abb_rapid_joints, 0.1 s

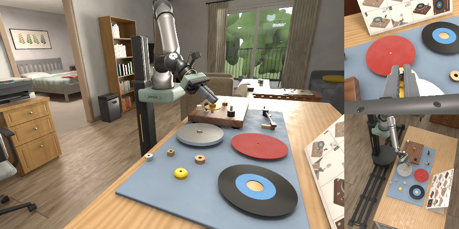R joints 58 38 2 98 97 31 56, 515 -509 168, 79 -25 -56, -30 -95 1, 6. Torso joints 527. Base. Camera 663 -1148 343, -41 85 -33, 90 43 -4
MoveAbsJ [57.9,38.0,1.8,97.6,96.8,30.8,56.3], vmax, fine, tool0;
g_MoveTo 6.3;
Set_torso [526.8];
Set_base [0.0,0.0,0.0];

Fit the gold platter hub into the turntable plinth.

MoveAbsJ [57.2,34.1,3.1,104.7,97.8,33.3,51.8], vmax, fine, tool0;
g_MoveTo 0.1;
Set_base [0.0,0.1,0.0];
